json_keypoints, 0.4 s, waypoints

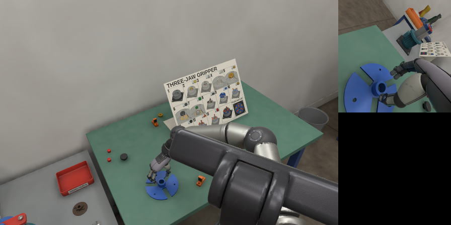R 496 40 908, 0 0 -100, -24 97 0, 43, tips 12 12 105, 20 67 105, 6 68 106, -8 34 55. Base. Camera -77 108 1721, 75 -16 -64, -25 -97 -5
{"arm": {"points": [496.2, 40.4, 1028.2, 504.0, 9.5, 908.3, 488.6, 70.8, 908.2], "thumb": [12.3, 11.5, 104.6], "index": [19.5, 67.2, 105.4], "middle": [5.6, 67.6, 105.7], "ring": [-8.1, 33.7, 55.4]}, "base": [0.0, 0.0, 0.000]}

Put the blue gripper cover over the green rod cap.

{"arm": {"points": [496.2, 39.0, 996.1, 504.0, 8.1, 876.2, 488.6, 69.4, 876.0], "thumb": [12.4, 11.1, 104.6], "index": [19.5, 67.4, 105.4], "middle": [5.6, 67.7, 105.6], "ring": [-8.1, 34.0, 55.1]}, "base": [-0.1, 0.2, -0.001]}
